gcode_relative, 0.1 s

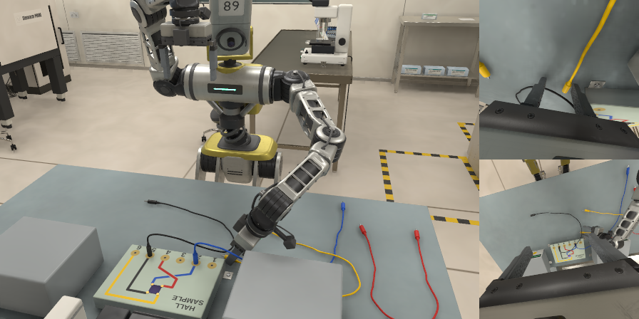R 403 -3 429, 0 0 -100, 0 100 0, 110. L 555 144 16, -13 -48 -87, 96 -27 1, 49. Base. Camera 1293 347 684, -86 -22 -46, -24 97 -2

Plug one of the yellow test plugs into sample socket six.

T2 G91 G1 X0.0 Y0.0 Z0.0 A0.0 B0.0 C0.0 S52.0
